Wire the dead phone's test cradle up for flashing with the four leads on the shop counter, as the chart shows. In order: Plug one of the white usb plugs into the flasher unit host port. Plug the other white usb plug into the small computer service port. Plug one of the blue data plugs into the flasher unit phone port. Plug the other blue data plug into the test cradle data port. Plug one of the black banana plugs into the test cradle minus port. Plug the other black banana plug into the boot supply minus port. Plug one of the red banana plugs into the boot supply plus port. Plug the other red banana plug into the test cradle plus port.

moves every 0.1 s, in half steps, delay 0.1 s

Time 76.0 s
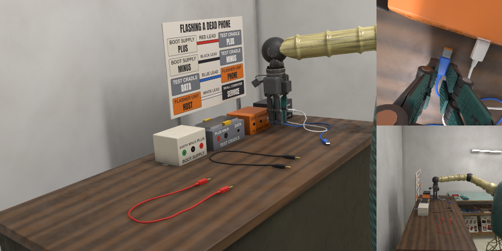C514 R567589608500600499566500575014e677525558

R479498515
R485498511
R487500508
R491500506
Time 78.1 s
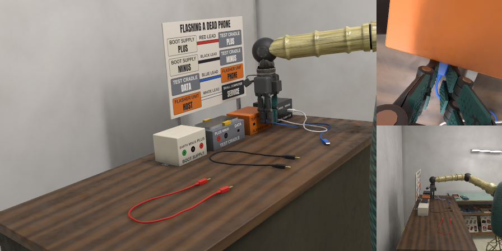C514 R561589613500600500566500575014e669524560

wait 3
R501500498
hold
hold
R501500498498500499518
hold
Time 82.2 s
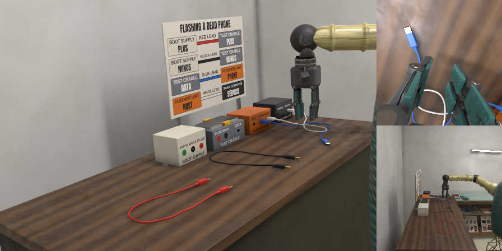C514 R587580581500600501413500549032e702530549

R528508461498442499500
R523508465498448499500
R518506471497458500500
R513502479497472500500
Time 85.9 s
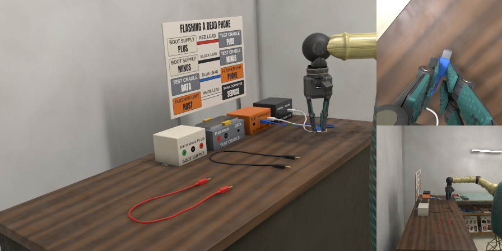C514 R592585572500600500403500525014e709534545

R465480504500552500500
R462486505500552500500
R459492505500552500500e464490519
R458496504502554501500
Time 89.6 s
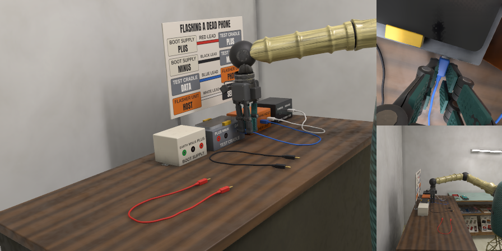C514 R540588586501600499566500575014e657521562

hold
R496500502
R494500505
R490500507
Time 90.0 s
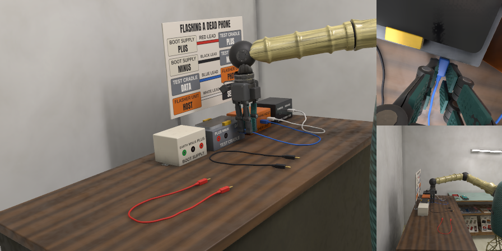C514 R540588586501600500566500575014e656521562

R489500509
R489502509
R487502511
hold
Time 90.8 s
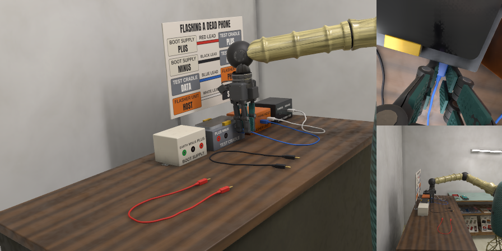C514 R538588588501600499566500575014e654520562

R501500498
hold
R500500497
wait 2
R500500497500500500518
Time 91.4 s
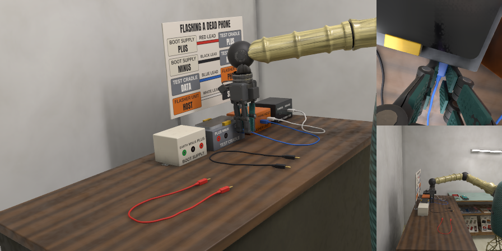C514 R539588587500600500566500575014e655520562

R498498499
R498498499
hold
hold
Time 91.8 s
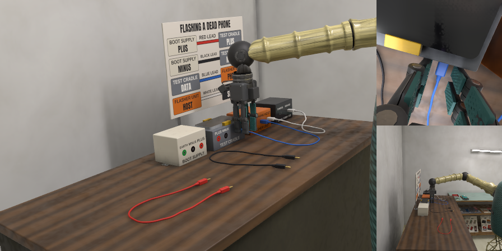C514 R538588587500600500566500575032e655520562

hold
hold
R501482496
R506466492500496500500
R510458483500482500500e512492497
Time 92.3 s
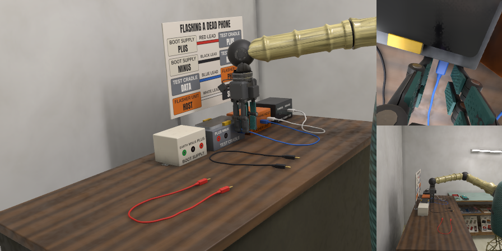C514 R539586587500600500566500576032e656519562

R510462475500466500500e515494496
R511470468498450499500e515494496
R510478463498440499500e517498497
R511486458500436500500e517500497
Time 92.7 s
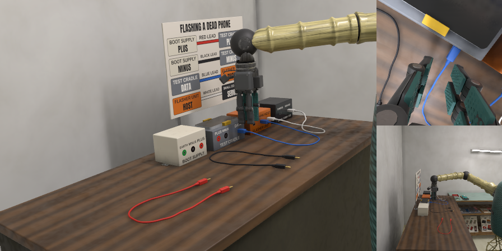C514 R541579582500600500541500591032e659518561

R510492455500436500500e517502497
R509494454498434499500e514502498
R507496456498434499500e513506499
R507498456500436500500e510508500
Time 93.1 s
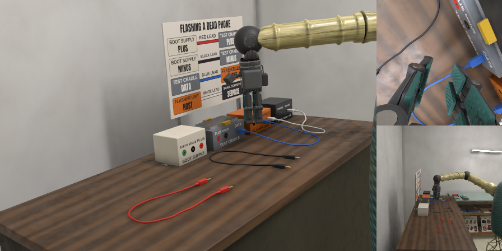C514 R543577572500600500493500600032e662518560

R506500455500436500500e510508500
R506500455498436499500
R504500454498436499500
R504502454500434500500
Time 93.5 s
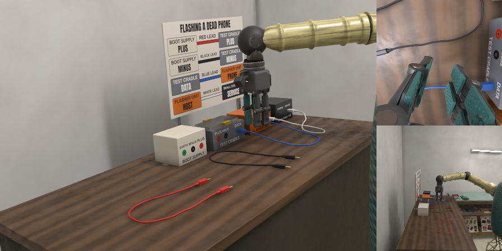C514 R545577563500600501448500585032e665519560

R504504454500434500500e504508501
R503504455498436499500e503512502
R503506455497436500500e502510501
R503506455497436500500e504506501
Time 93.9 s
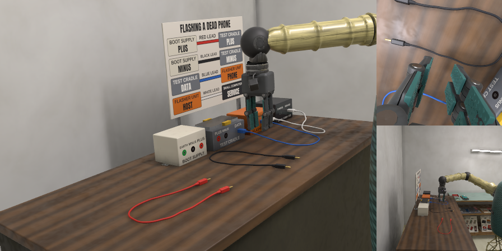C514 R546578553500600501414500551032e666520560

R504504454500436500500e502506501
R503504455500436500500e497502500
R503506455498436499500e499504502
R503506455498434499500e499504502
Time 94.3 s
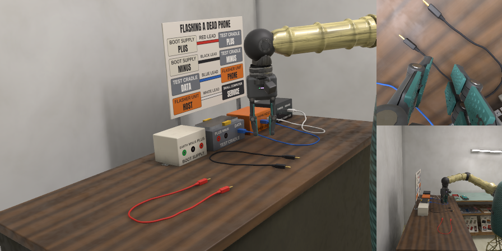C514 R547579544500600501400500505032e666521560

R503506455500434500500e496508502
R503504455499436502500
R504504454497436500500
R504506454498436499500
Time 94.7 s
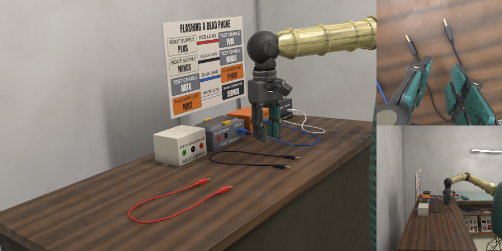C514 R548580534499600501409500458032e665522560

R503506455500436500500e489504502
R502504460500440500500e490510503
R503504462498448499500e490506503
R502502474498464499500e493504502
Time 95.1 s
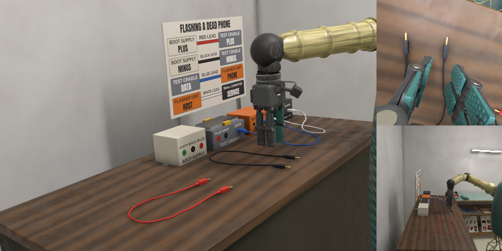C514 R549582525499600501438500422032e664523561

R500502483500478500500
R499502492500490500500
R500500497
hold
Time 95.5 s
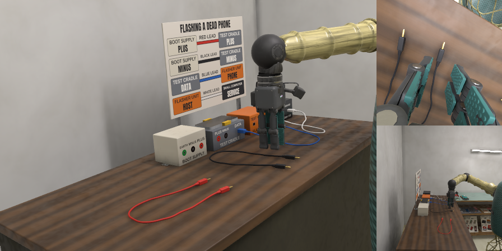C514 R549582522500600501450500413032e662523561

hold
R500514500499500502494
R499532502
R499546502
R500548500
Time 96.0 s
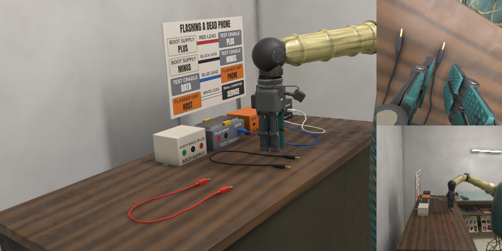C514 R549585522499600500450499413026e663524561

R500542497500502500500e495524504
R501530498
R500520500
R500510500
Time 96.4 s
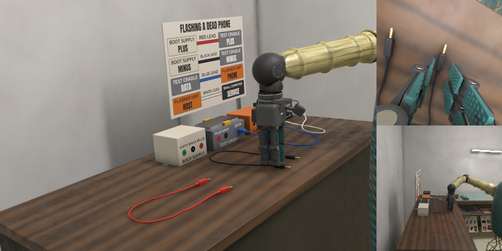C514 R549594522499600500449499414026e662529562

R498504499
hold
hold
hold
R500500497500500500474
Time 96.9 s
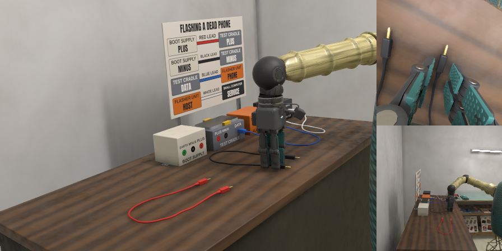C514 R549596522499600500449499414026e662529562

hold
hold
R500498500
hold
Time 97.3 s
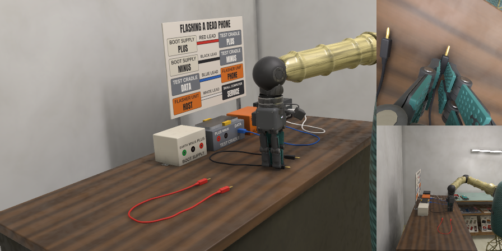C514 R549596522499600500449499414010e662529562

hold
hold
R498484503
R497468508501502498500
R496462509501520498500
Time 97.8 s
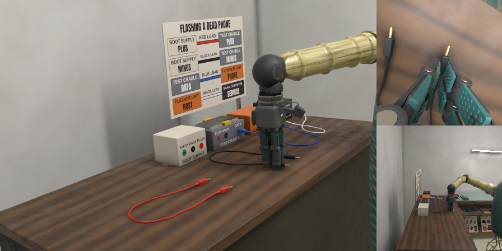C514 R549594523499600500449499414010e662528562

R497466508500542500500e502486497
R497470510500552500500e504492498
R498474513500552500500
R497478515500552500500
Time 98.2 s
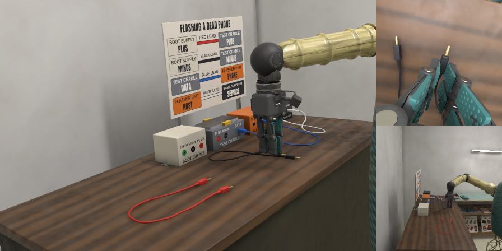C514 R548586525499600500426500433010e663525562

R495480516501554498500
R494482518501554498500e498490499
R495484521501552498500e500496500
R495488524500552500500
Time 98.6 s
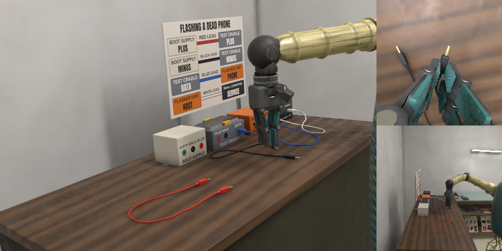C514 R547582529500600500406500467010e663522561

R495492524502552501500
R495496524502552501500
R494496525503552500500e500498500
R496496526501554498500e497502500
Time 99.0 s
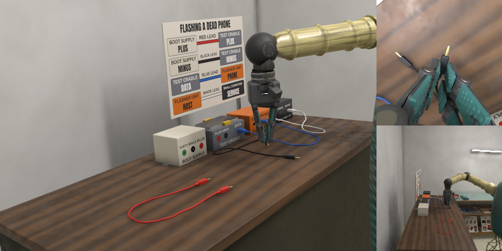C514 R546581535500600501400499506010e664521561

R496500526500554500500
R494500525500552500500
R494498525502552501500
R494500525502552501500e498496499
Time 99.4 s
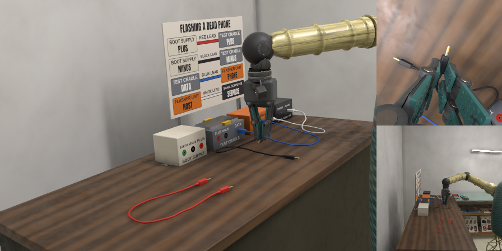C514 R545581540500600500410500544010e663520560

R496500526500552500500e500500500
R496500526500552500500e497502500
R493500527501554498500e499500502
R494502525501554498500
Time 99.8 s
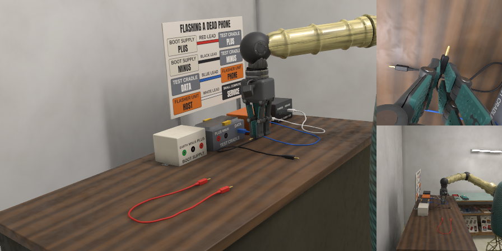C514 R544581546500600500434500575010e663520560

R494504525503552500500
R494502525502552501500
R492502524502554501500e497500500
R492504524500554500500e496504502
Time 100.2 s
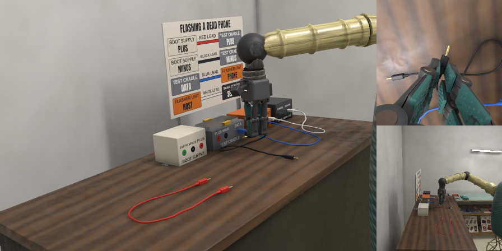C514 R543582552500600500469500595010e662518560

R492506524500552500500e492502501
R492506524500552500500e494498501
R492506524502552501500e490496500
R491508523502552501500e492500501
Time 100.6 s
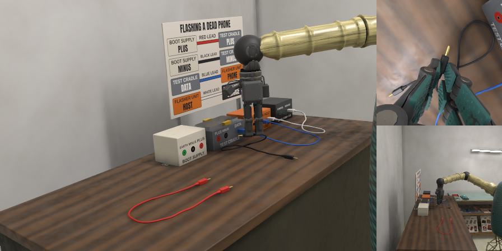C514 R541583557501600500508500600010e661519561

R491510523500552500500
R491510523500554500500
R491510523503552500500
R489512522503548500500e490506503
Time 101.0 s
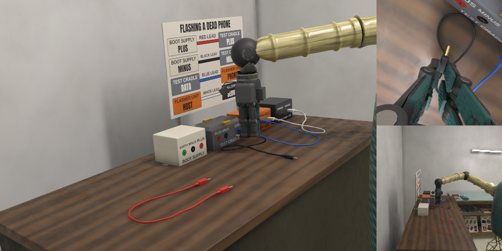C514 R539585563500600500546500589010e659518561

R490514520500540500500e490508503
R493512517500524500500
R495506511
hold
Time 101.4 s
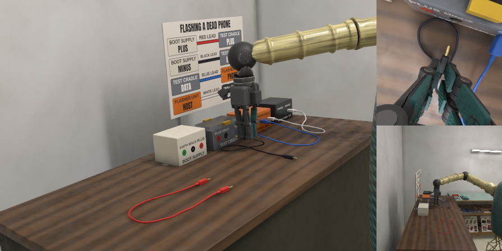C514 R537588567501600500566500575010e657519561

R498500499
hold
hold
hold
R487500508
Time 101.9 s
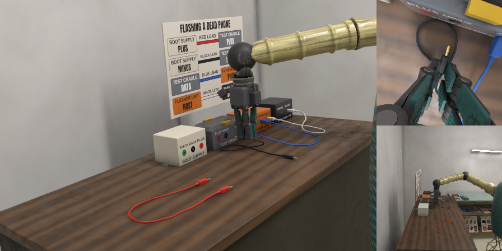C514 R537588567501600500566500575010e656519561

R475498517
R471500519
R477500515
R483498513
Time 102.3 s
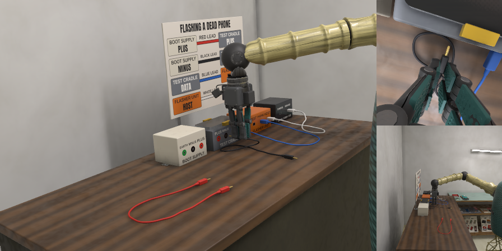C514 R532588570501600500566500575010e652518562

R486498512e486504502
R489500509e490508503
R490500507
hold
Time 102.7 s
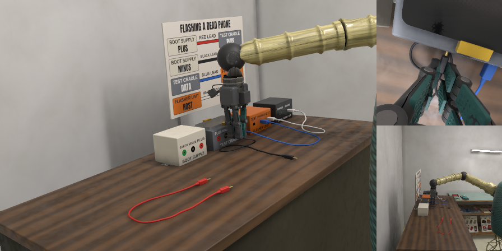C514 R530588572501600500565500576010e649519562

hold
hold
hold
R496498502
R494498505
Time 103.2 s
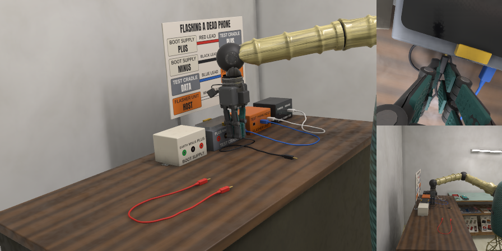C514 R529588573501600500566500576010e648519562

R491498509
R489498509
R487498511
R486500512
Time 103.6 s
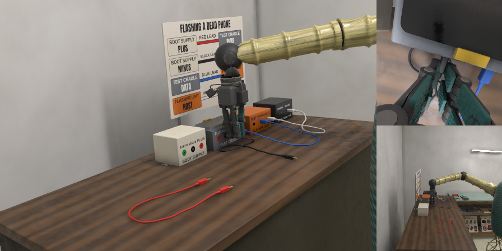C514 R529588574502600499565500576010e647519562

hold
hold
R496500505
R498500503
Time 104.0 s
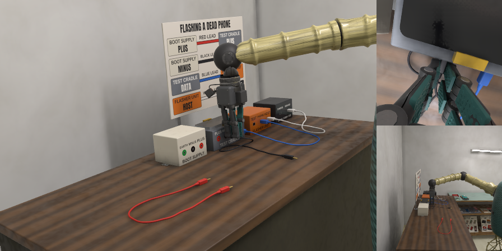C514 R528588574502600499565500576010e646518562

R500498500
R501498498
hold
hold
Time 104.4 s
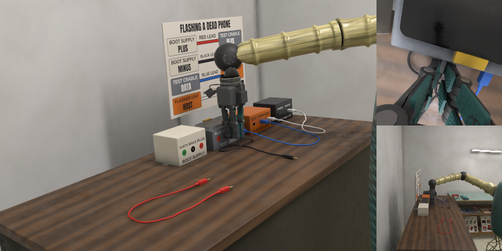C514 R528588574501600500566500576010e646518562

R498498499500500500522
hold
hold
hold
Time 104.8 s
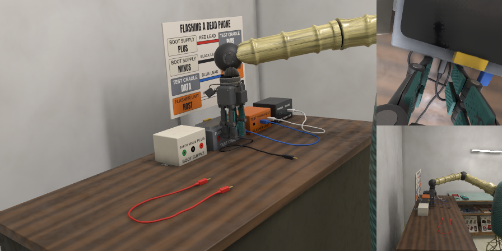C514 R528588574501600500566500576032e646518562

hold
R498500499
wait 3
R504484495
R506468492500498500500
R510462490500484500500e514494498
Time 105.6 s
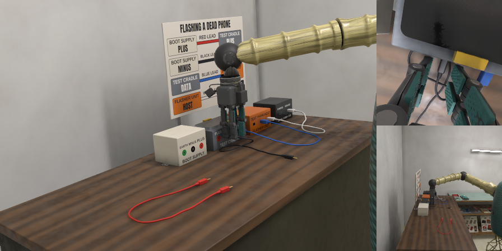C514 R528587574501600500566500575032e647518562

R513466485500466500500e516502499
R515474483500452500500
R517480480500442500500
R519486477498436499500
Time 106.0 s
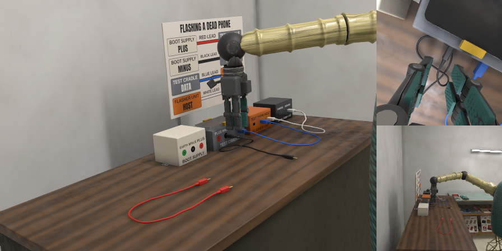C514 R531580571501600500547499588032e650516561

R520490475498436499500e523508499
R520494475500436500500e524514500
R522496476500436500500e523510499
R522496476498438499500e523508499
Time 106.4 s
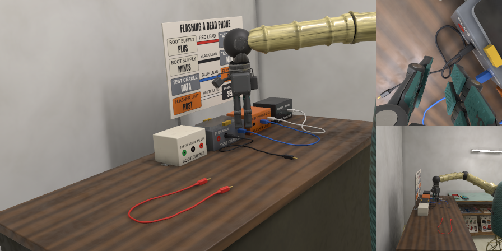C514 R535578566500600501501499600032e655517561

R519496474498436499500
R519498474500436500500
R520500475500436500500
R522500474498436499500e523512499
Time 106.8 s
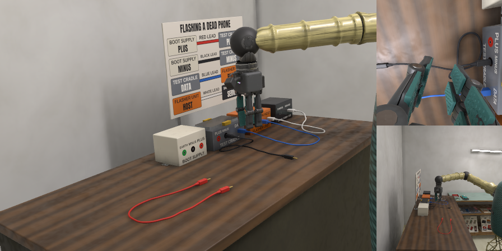C514 R540577561500600501455499589032e660518561

R522502474498436499500e523516499
R520504475498438499500e521512498
R520504475498436499500e521510498
R520504475500436500500e521510498
